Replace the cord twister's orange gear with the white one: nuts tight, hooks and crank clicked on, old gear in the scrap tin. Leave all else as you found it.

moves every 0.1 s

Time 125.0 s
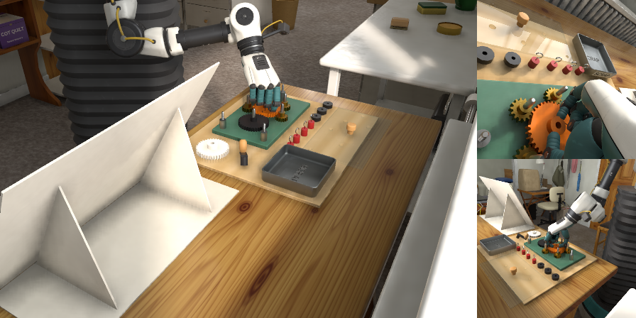C534 R519631499500600500540500408008t518531607i518564608m506543569r490540561l479539556e429596531

R501478500t501520488i504478487m500500497r500500497l500500498
R500472500t500515491i504482490m500500497l500500498
R501470495t498511494i502486493m500500497r500501497l500501498
R503472486t498508496i502489495m500500497l500501498
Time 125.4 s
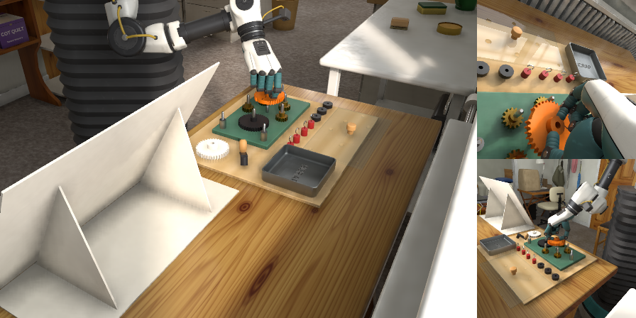C534 R519621498500600500540500408008t519531606i518563608m506544565r491540558l479540553e431595527

R506480471t498507496i502490495l500501498
R508491456500499500500i502491495m500501498r499501499l500501498
R510499446500498500500t500506497
R510500443500498500500t500508496i502490495m500501499r499501499l500501499
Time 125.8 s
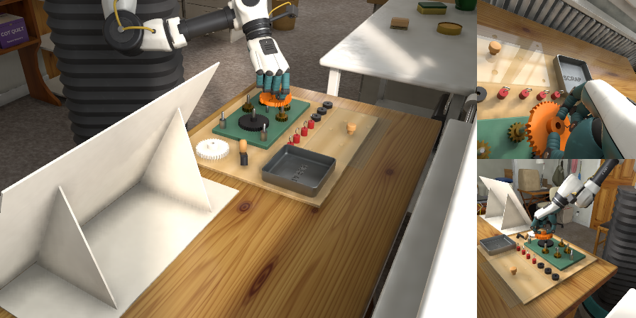C534 R522617482500600500542500409009t518530606i518563608m506544563r490541556l478541551e433587512

R510500443500498500500t500509496i502489494r500502499
R511499443499498499500t500511495i503487493
R511500444499498499500t500513494i503486492
R511500444499498499500t500514493i503484491
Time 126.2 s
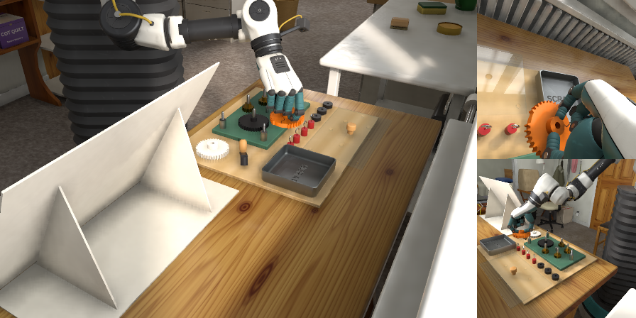C534 R527618459500600501544501410009t518530606i519563608m506545562r490543556l478542551e437578500

R510503445t500515492
R509508450499498500500
R507514463i497484490
R504520481t503515492
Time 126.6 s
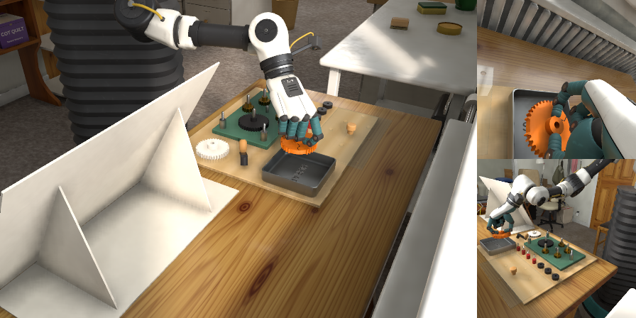C534 R531621439499600501546501411009t516530607i525563608m506545562r490543556l478542551e448572499

R501519494
hold
R499501502
Rt503510495i495488493
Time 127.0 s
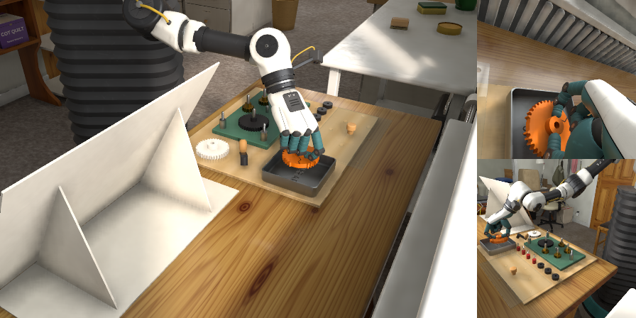C534 R532626437500600500546500411009t516530607i525563608m506545562r490543556l478542551e450573501

Rt503506497i494492495
R499500501t503505497i496492496
R497508499i500494497
R495516497
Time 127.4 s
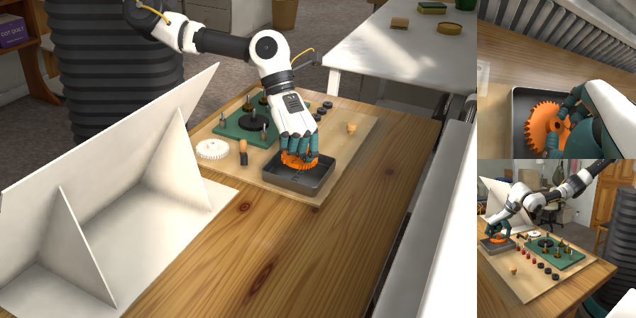C534 R531628436500600500546500411009t520530606i518563608m506545562r490543556l478542551e451573501

R495519497
R497514499500500499500t499506497i501493496
R499506501
Rt499508497i501491496
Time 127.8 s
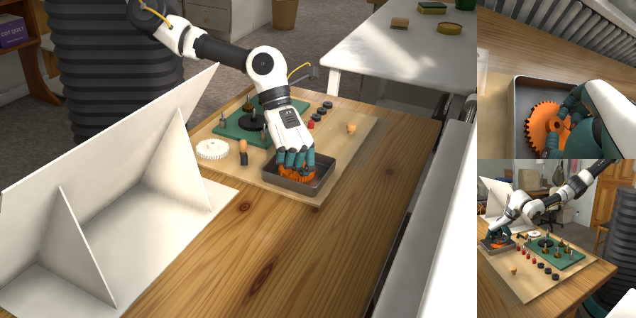C534 R530635435500600500546500411009t520530606i518563607m506545562r490543556l478542551e452574503

hold
R499498501t500509497i502490496
hold
Rt500508496
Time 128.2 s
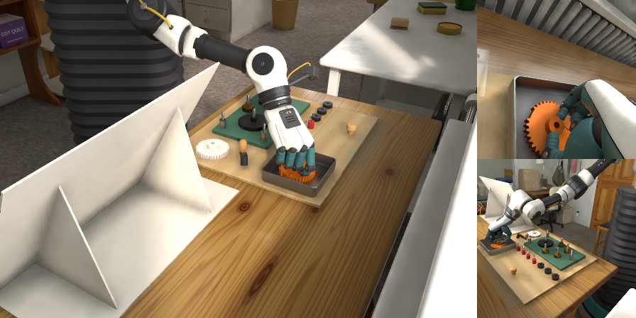C534 R530635435500600500546500411009t519530607i518563608m506545562r490543556l478542551e453574503

Rt500504498i501495498
Rt500500499i499500500
Rt500498500i500502500
Rt500495501i500504500
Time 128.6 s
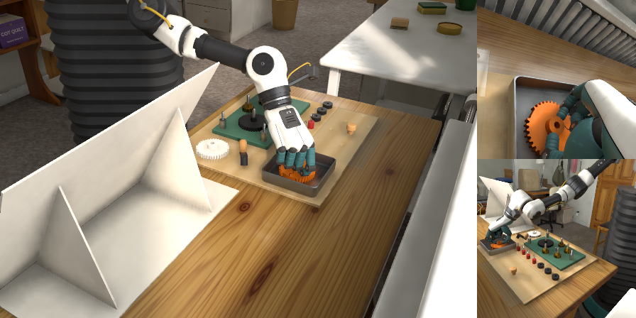C534 R530635435500600500546500411011t519529607i518564608m506545562r490543556l478542551e453574503

R499490501500502500500t499493501i499507500m500499503r500499502l500499501
R499474501500506500500t498494500i499507500m500498507r500496503l501497503
R494464504500511500500t498497499i499504500m500499509r500499505l500499504
R484466509500515500500t499500499i500501500r500499504l500499503
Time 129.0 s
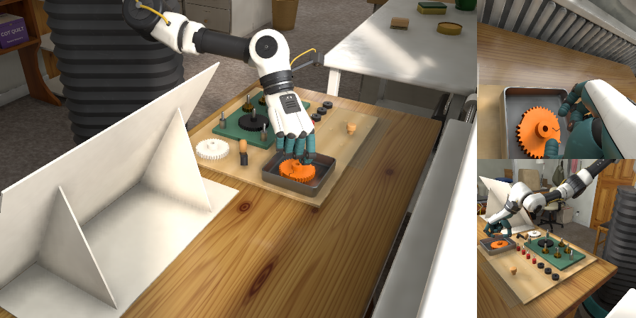C534 R529626436500600500537500407020t517522606i517571608m506543570r490541560l478540554e450573501

R471478515500518500500t499501500i500499500m500501505r500501505l501499506
R462489519500518500500
R455497523501519501500t500501500m500500502r500501503
R453499525501518501500r500500502
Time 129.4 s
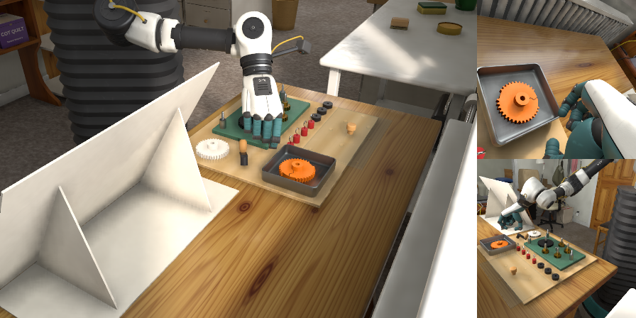C534 R514622444501600500512500401019t517523606i517570608m506544574r490541564l479539559e435574496

R453500525501518500500
R453500525500518500500r500499501
R455500524501518501500r500499501
R456500524501518501500
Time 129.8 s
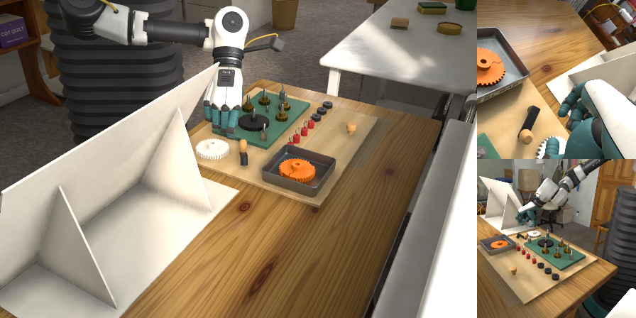C534 R496622453501600499487500401018t517524606i517570608m506543574r490540566l479539559e419567488

R463500520501515501500
R473500515501511501500
R484499509501507501500
hold
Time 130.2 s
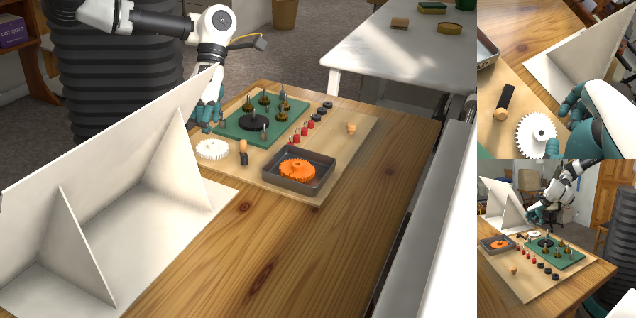C534 R486623458501600500473500404018t517524606i517570608m506543574r490540566l479539559e413558483

hold
hold
R500509500
R499519500
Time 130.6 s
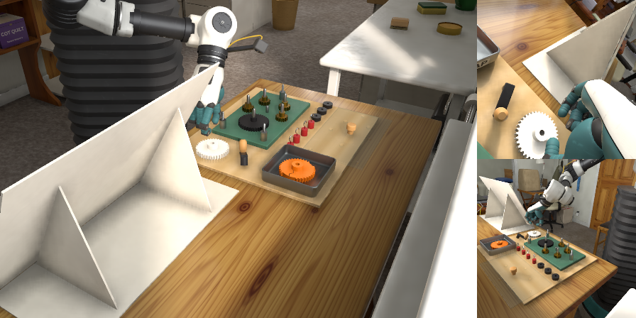C534 R486625458500600500473500404018t517524606i517570608m506543574r490540566l479539559e413559484

R499526500
R500524500
R500521501
R500515501
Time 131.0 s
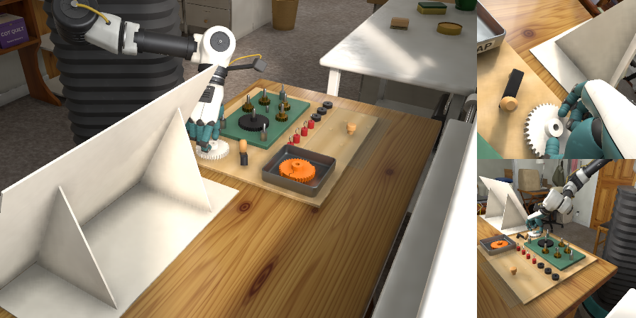C534 R486635458500600500473500404018t517524606i517570608m506543574r490540566l479539559e413572493

R500507501
hold
hold
Rt500505500i500496501
hold
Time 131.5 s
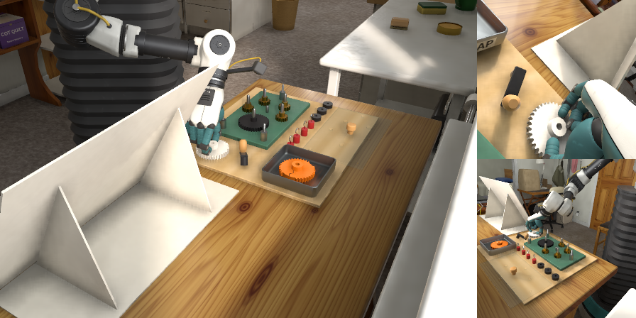C534 R486636458500600500474500404017t517525606i517569607m506543574r490540566l479539559e413574494

Ri500496501
Ri500496501
Rt500497500i501496501
Rt501503498i501495498
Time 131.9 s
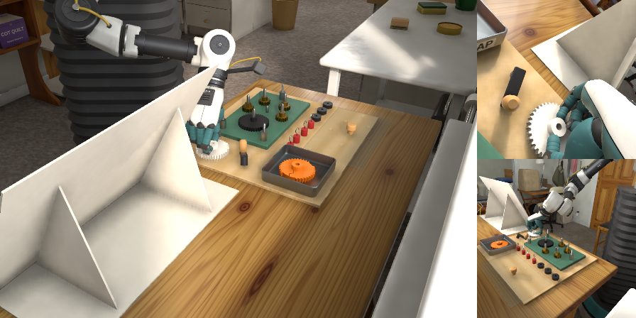C534 R486636458500600500473500404012t517527606i518564608m506543574r490540566l479539559e413574494

Rt502516493i503485492m500500497r500500497l500501498
Rt503529485i505476483l500500497
R500496501i505476484m500500497r500500497l501500497
R500491501t504529482i506473480m500500497r500500497l501501497
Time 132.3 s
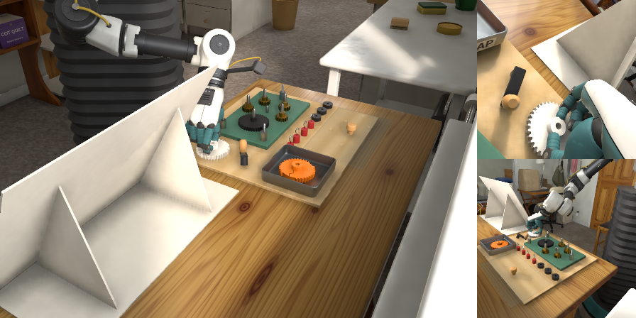C534 R486635458500600500474500404008t518531607i518563608m506543571r490540563l479539556e413574494

R500482500t503527482i506474480m500500497r500500497l501501498
R500470500t502525484i505475482m500500497r500500497l500500498
R501465501t502523486i505477484m500500497r500500497l500500498
R501466503500499500500t501520488i504478486m500500497l500500498
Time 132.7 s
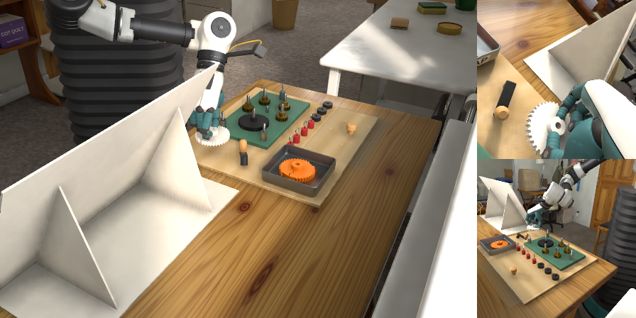C534 R486625458500600500473500404008t519531607i518563608m506544567r490540559l479540553e412563486

R503469504t501518489i504480488m500500497r500501498l500501498
R509476512500494501500t500516490i503482489m500500497r500501498
R518486522500488501500t500515491i503484490m500501498l500501499
R524495531501483500500t500513493i503485491r499501499l500501499
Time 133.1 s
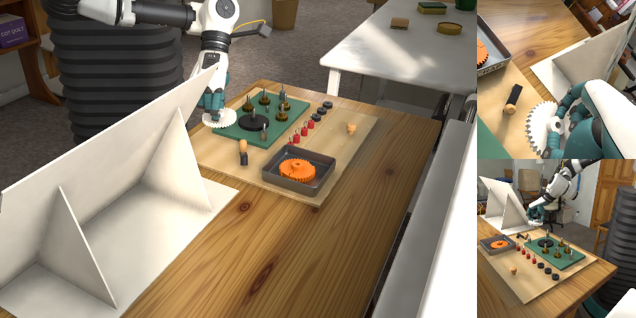C534 R491617464500600500484500401008t518531606i520563608m506544563r491541557l479541552e414554481

R527497535500481500500m500501499
R528498536500480500500t500512494r499501499
R529499536500481500500r500502499
R529499535500481500500
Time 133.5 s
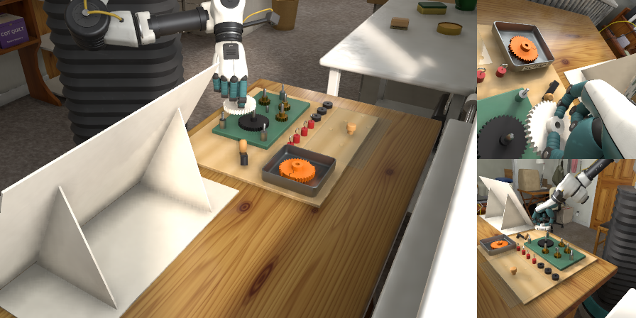C534 R502617478500600501511501401009t518531606i521563608m506545563r490543556l478541551e418577497

R528500536500481499500
R527499535499481499500
R527499534499481500500
R525499531500485500500
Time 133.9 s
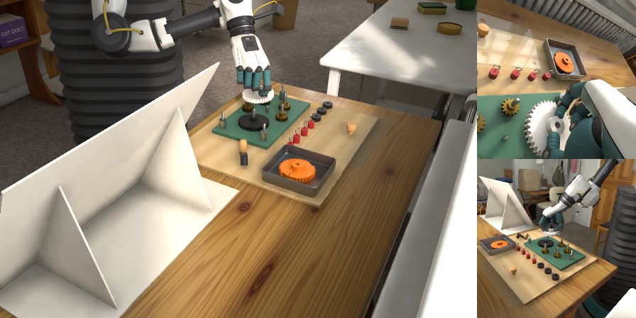C534 R513617491499600500537500407009t518531606i521563608m506545563r490543556l478541551e425590514

R522500528
R516506521
R510515514
R504521507
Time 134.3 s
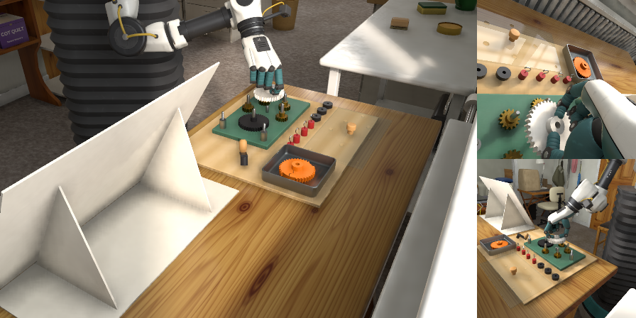C534 R519621499500600500540500408009t518531606i521563608m506545563r490543556l478541551e432595527

R501522503
R499516501
R499507501
hold
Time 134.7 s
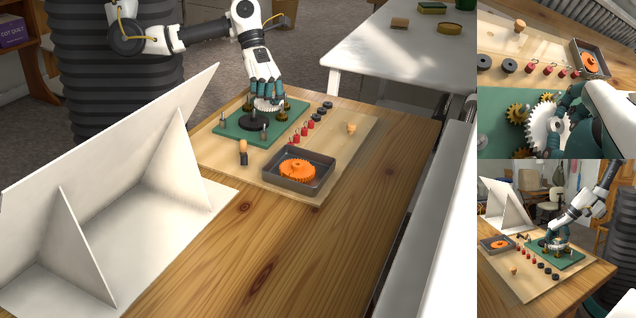C534 R519627499500600500540500408009t518531606i521563608m506545563r490543556l478541551e430596530

hold
R499499501
R498500500
R498502500
R498502501
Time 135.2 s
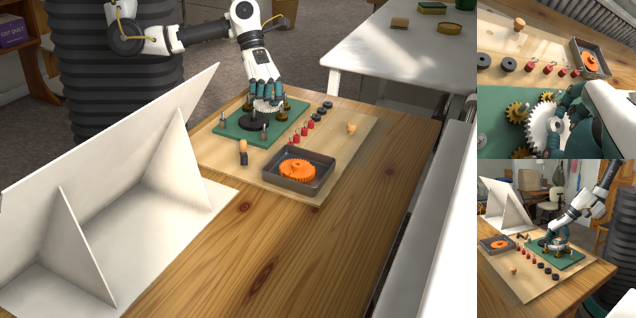C534 R519628499500600500540500408009t518531606i521563608m506545563r490543556l478541551e430596530

R499503501
R500503501
hold
R500500502t501512494
